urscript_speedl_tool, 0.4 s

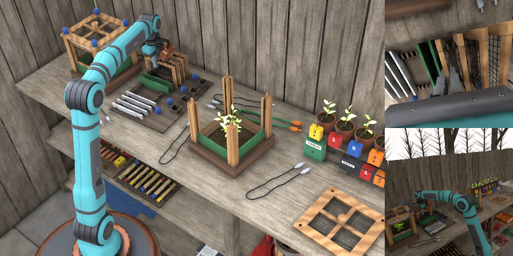R -285 1337 1871, 0 100 0, 58 0 81, 7. Base. Camera 2298, -6 69 73, 100 9 0

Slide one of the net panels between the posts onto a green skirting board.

speedl(in_tool([0.000, 0.000, -0.059, 0.00, 0.00, 0.00]), a=5)
rq_move(255)
set_base([0.000, 0.000, 0.000])
